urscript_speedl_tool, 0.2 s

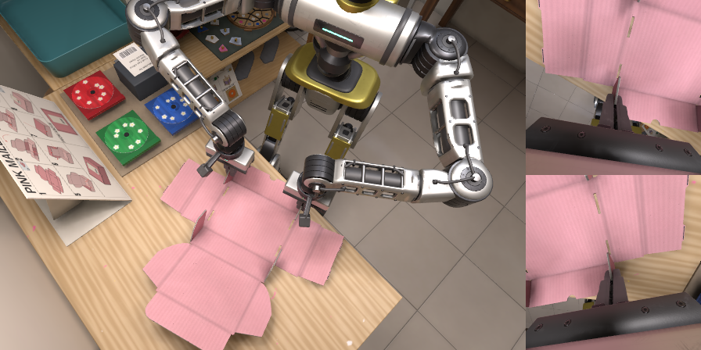R -26 852 419, 1 100 2, -89 0 45, 2. L 161 852 325, 1 100 3, -89 0 46, 2. Base. Camera 920, 6 90 43, 100 -7 0

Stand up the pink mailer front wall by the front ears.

speedl(in_tool([0.029, 0.000, 0.003, -0.01, -0.42, 0.00]), a=5) # right
rq_move(248) # right
speedl(in_tool([0.031, 0.000, 0.006, 0.00, -0.42, 0.00]), a=5) # left
rq_move(248) # left
set_base([0.000, 0.000, 0.00])
